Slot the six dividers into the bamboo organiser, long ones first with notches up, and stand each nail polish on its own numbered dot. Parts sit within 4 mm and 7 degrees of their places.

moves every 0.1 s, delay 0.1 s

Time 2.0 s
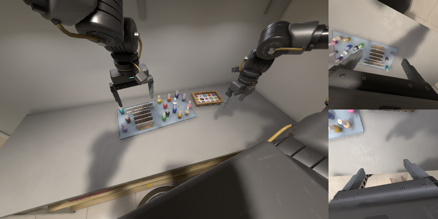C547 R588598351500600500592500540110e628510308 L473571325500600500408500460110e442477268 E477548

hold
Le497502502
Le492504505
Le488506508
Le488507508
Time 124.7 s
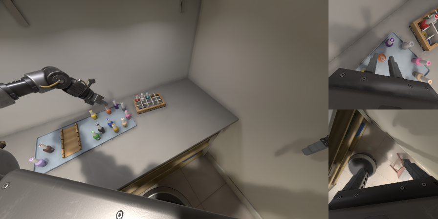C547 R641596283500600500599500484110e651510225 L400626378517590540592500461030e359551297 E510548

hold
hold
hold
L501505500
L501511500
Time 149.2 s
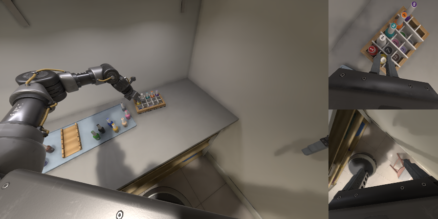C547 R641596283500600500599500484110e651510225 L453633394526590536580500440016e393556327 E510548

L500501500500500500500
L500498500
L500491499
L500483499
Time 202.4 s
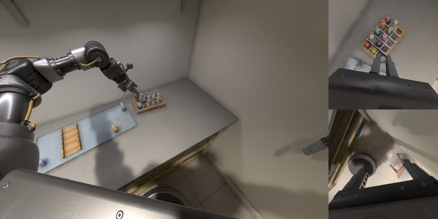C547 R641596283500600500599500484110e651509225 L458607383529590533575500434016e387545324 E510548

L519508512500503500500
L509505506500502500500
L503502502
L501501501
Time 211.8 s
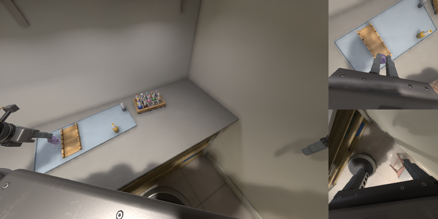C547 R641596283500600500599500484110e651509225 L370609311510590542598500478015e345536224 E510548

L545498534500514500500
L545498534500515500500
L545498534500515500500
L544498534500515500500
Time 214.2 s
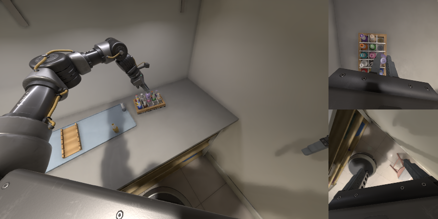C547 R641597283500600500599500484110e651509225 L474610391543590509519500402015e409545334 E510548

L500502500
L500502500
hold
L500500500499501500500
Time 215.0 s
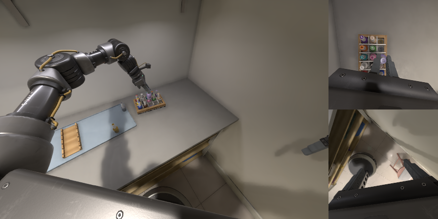C547 R641596283500600500599500484110e651509225 L475611392543590508518500402015e412545335 E510548

L500507499
L501516499
L501527499
L501533499
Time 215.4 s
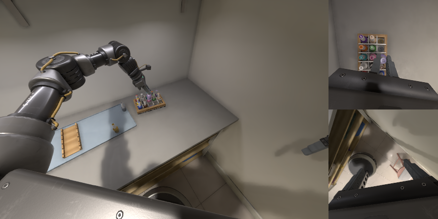C547 R641596283500600500599500484110e651509225 L475614392543590508519500402015e411547335 E510548

L501533499
L500528500
L500524500
L500520499
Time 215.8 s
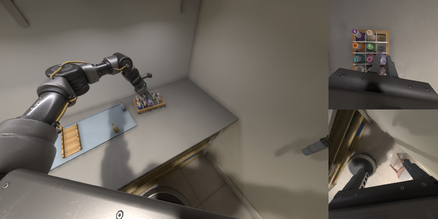C547 R641596283500600500599500484110e651509225 L476627391543590508519500402015e412554335 E510548

L501512500
L500507500
hold
hold
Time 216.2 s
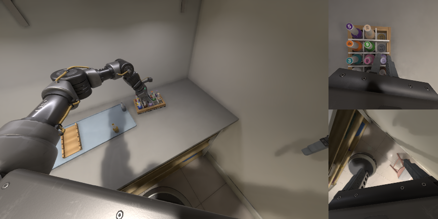C547 R641596283500600500599500484110e651509225 L476633391543590508519500402016e413558335 E510548

L500501500500500500510
L500501500500500500509
hold
L500500500
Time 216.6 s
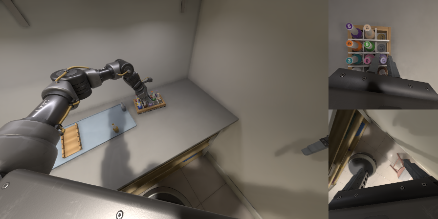C547 R641596283500600500599500484110e651509225 L476634391543590508519500402025e413558335 E510548

L500495500
L500487500
L495479500500498500500
L487474498500495500500
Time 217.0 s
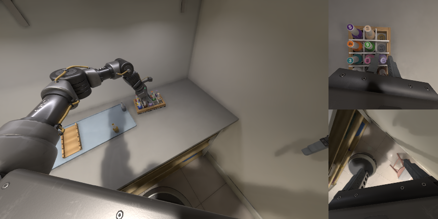C547 R641596283500600500599500484110e651509225 L476631391543590508519500402024e413557335 E510548

L476476497500490500506
L466484496500485500500
L460494495499482500500
L460500495499480500500
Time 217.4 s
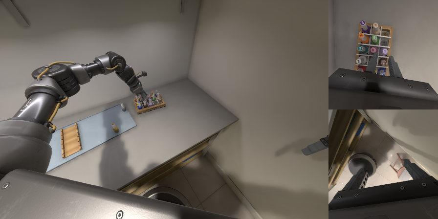C547 R641596283500600500599500484110e651509225 L467622390541590514532501405031e402553332 E510548

L461503496500480500500
L462504496500481500500
L462505495500481500500
L462506495500481500500
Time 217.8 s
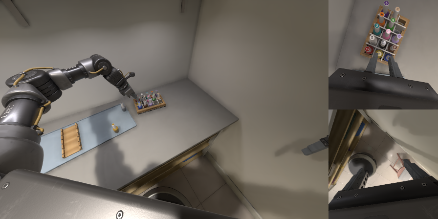C547 R641596283500600500599500484110e651509225 L451623388536590525557500418030e387555324 E510548

L461505496500481500500
L460506496500481500500
L465505496500483500500
L472504497500488500500
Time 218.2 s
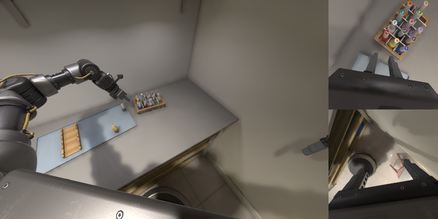C547 R641596283500600500599500484110e651509225 L434625387528590534577500437030e377557316 E510548

L481502498500492500500
L490501499500496500500
L496501499500498500500
L499501500
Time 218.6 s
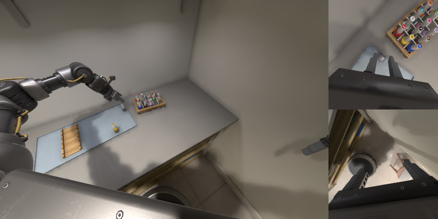C547 R641596283500600500599500484110e651509225 L426626386523590537585500447030e372558312 E510548

L500501500
L500501500
hold
L500501500
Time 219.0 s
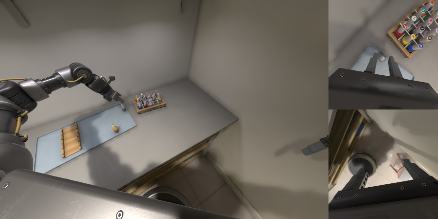C547 R641596283500600500599500484110e651509225 L425627385523590537585500448030e372558312 E510548

hold
hold
hold
L501505499
L501511498
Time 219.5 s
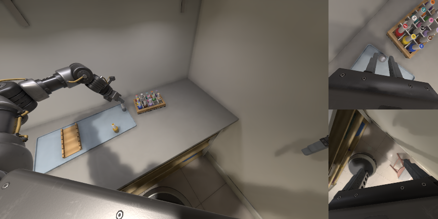C547 R641596283500600500599500484110e651509225 L425627386523590537585500448030e372558312 E510548

L501516498
L500517499
L500513500
L500508500
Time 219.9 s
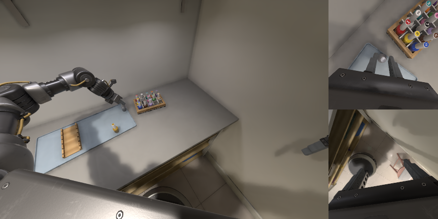C547 R641596283500600500599500484110e651509225 L426633385523590537585500448030e372561312 E510548

L500503500
hold
hold
L500500500500500500470
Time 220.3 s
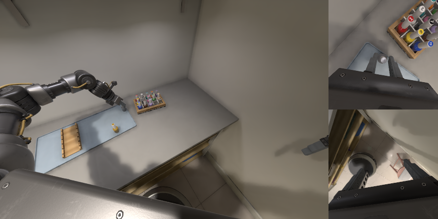C547 R641596283500600500599500484110e651509225 L426635385523590537585500448030e372562312 E510548

hold
hold
hold
L499498500
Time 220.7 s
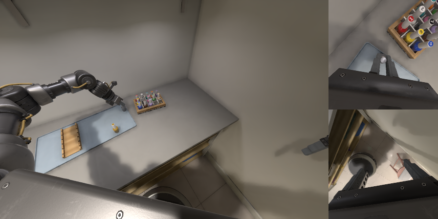C547 R641596283500600500599500484110e651509225 L426635385523590537585500448016e372562312 E510548

L499491500
L500481500
L503466500
L506455500
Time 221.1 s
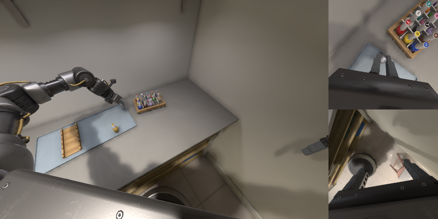C547 R641596283500600500599500484110e651509225 L426632385523590538585500448015e372560312 E510548

L517453503500502500500e510475512
L531458506500503500500
L543467508500504500500
L550478509500505500500
